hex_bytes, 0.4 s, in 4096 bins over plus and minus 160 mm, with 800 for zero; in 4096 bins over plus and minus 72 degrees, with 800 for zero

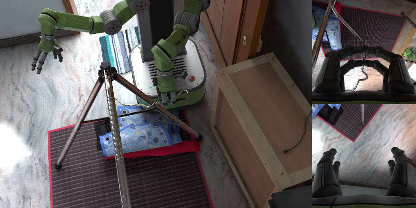R -626 1366 1152, -27 92 -27, -51 -38 -77, 126, tips 18 -74 147, 18 74 147, -18 74 147, -18 -74 147. L -38 1256 827, -1 97 -24, 27 -23 -93, 0, tips 19 8 130, 18 -8 131, -18 -8 131, -18 8 131. Camera 2064, -5 84 55, 100 6 0

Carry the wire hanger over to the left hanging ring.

80080080080080080000080080080080080080080080080080080080073D6D480D8057FD7F3FFF800800800800800800800800800800800800
